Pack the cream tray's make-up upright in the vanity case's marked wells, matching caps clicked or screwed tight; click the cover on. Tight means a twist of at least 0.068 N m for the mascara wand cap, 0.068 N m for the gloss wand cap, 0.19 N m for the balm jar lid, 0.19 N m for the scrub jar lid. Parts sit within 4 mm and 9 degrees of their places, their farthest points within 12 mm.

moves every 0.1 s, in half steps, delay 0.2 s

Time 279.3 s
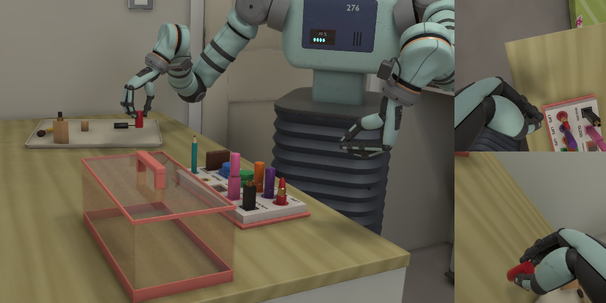C516 R458568572499600501416500445014t513526604i520552605m505553605e482564645 L559558476421547540458412521000t510466603i518462604m503458605e623527527

R575484421499480498500
R575484421500480500500
R575484421500480500500
R575482423497480499500
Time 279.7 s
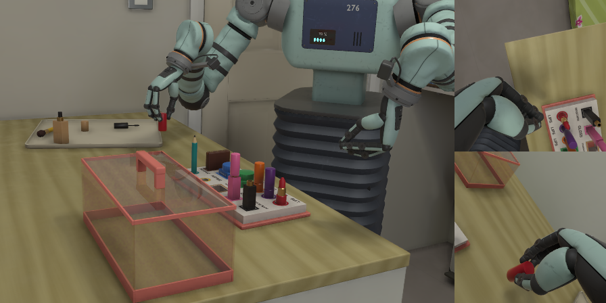C516 R474565554500600500426500433014t513526604i520552605m505553605e486565627 L559558476421547540458412521000t510466603i518462604m503458605e623527527

R573482424497480499500
R573484424499480498500e513476428
R573484422499480498500
R573484422498480501500
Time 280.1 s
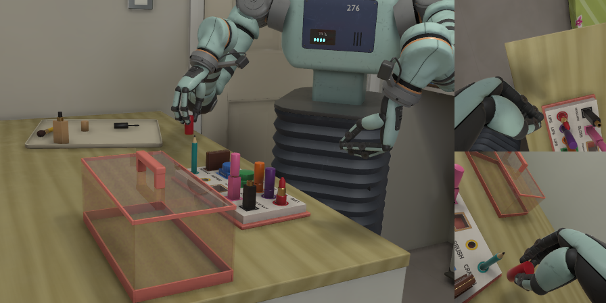C516 R491562536500600500437500423014t513526604i520552605m505553605e491562610 L559558476421547540458412521000t510466603i518462604m503458605e623527527

R573484424498480501500
R573484424499480498500
R573484422499480498500
R571484423497480499500
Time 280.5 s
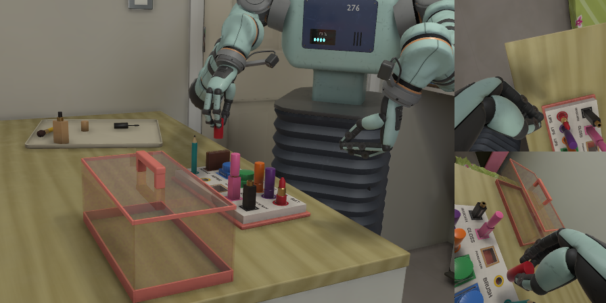C516 R507559519499600501449500414014t513526604i520552605m505553605e497555595 L559558476421547540458412521000t510466603i518462604m503458605e623527527

R571486423497480499500e522448440
R572490425497480499500t500506498m500496498e522444442
R564510432497482499500e513444452
R553532443499486496500e512456465
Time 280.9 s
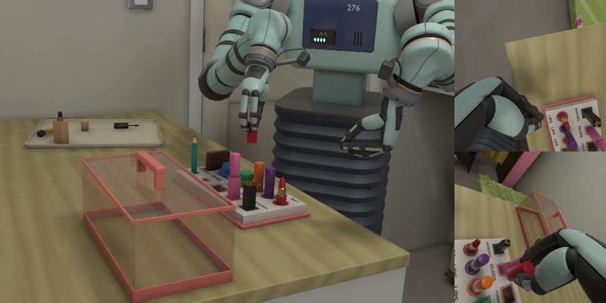C516 R524557501499600501463501407014t513526604i520552605m505553605e503544581 L559558476421547540458412521000t510466603i518462604m503458605e623528527

R531544464499492496500e502472482 Li501498500
R513546484497496497500e494490496
R501530497e494500502
hold
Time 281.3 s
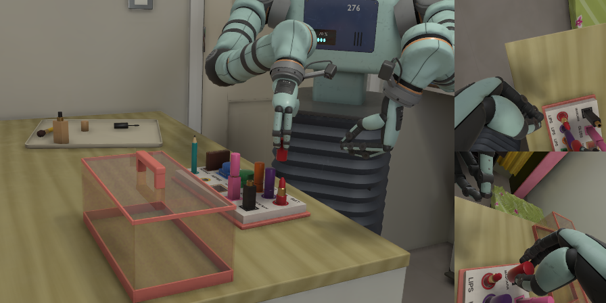C516 R534564491499600501471501404014t512525604i520551605m505553605e504537576 L559558476421547540458412521000t510466603i518462604m503458605e623528527

Li500498500
R499498503500500500500
R499498503
hold
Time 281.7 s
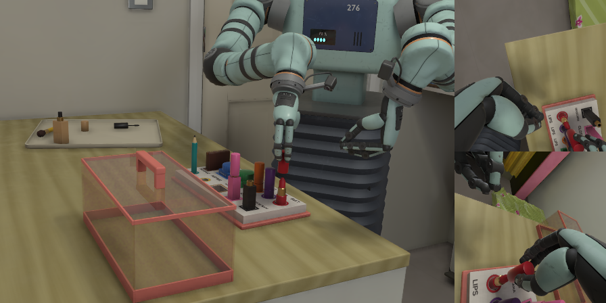C516 R534567490500600500472500404014t512525604i520551605m505553605e504538576 L559558476421547540458412521000t510466603i518462604m503458605e623528527

hold
R498496505
hold
R498496505
hold
